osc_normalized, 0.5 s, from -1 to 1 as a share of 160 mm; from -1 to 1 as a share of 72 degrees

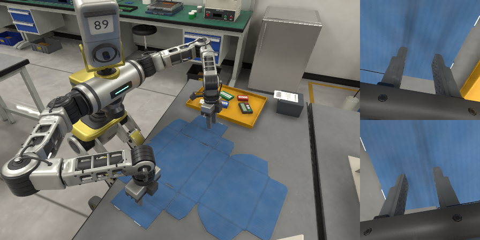R 426 -244 34, -11 1 -99, 0 100 1, 36. L 433 220 33, 13 -1 -99, 0 100 -1, 36. Base. Camera 751 -518 702, -43 64 -64, 83 56 1

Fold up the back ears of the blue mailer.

[0.536, 0.183, 0.045, 0.030, -0.073, -0.007, -0.10, 0.512, -0.240, 0.048, -0.036, 0.087, -0.002, -0.10, 0.000, 0.000, 0.000]
